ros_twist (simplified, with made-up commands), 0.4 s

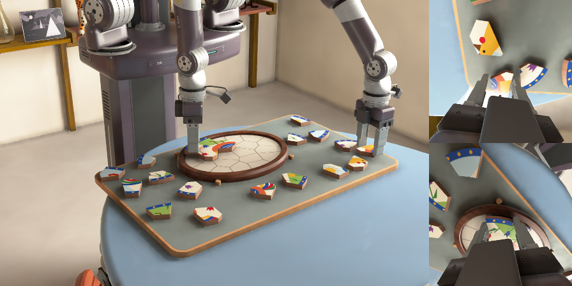R 297 -89 59, 0 0 -100, -82 58 0, 55. L 561 297 39, 0 0 -100, -99 14 0, 53. Base. Camera 1406 -833 688, -73 53 -43, 59 81 0

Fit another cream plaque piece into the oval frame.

right_twist: {linear: {x: 0.001, y: -0.001, z: -0.009}, angular: {x: 0.00, y: 0.00, z: 0.00}}
right_gripper: {position: 0.046}
left_twist: {linear: {x: 0.000, y: 0.000, z: -0.004}, angular: {x: 0.00, y: 0.00, z: 0.00}}
left_gripper: {position: 0.053}
cmd_vel: {linear: {x: 0.000, y: 0.000}, angular: {z: 0.000}}
